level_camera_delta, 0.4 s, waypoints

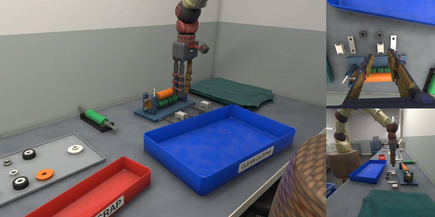R 82 315 919, -1 100 1, -66 0 -75, 39. Base. Camera 434, 1 39 92, 100 -2 0

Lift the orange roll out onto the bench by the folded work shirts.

R487447519500461499511 B501500500
